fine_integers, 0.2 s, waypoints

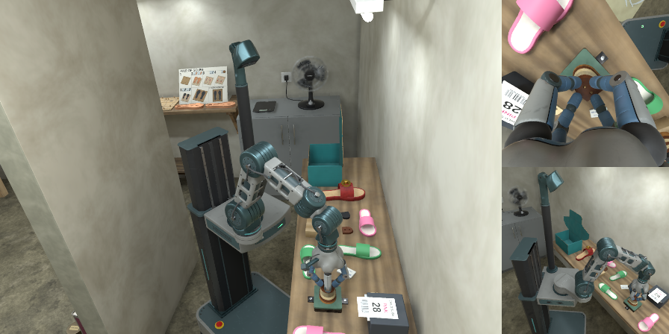R 550 -50 89, 0 0 -100, -63 78 0, 30, tips 0 -22 157, 23 0 157, 0 27 157, -22 0 157. Base. Camera 1125 -752 1073, -69 53 -50, 65 75 -11
54979,-5044,8903,10526,-29583,-28,3039,0,-2245,15717,2324,0,15714,0,2694,15701,-2221,0,15717,0,0,0

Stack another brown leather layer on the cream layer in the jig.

54965,-5050,8850,10541,-29622,90,1565,0,-467,14830,-364,0,14216,0,-1,14301,371,0,14224,-2,2,3
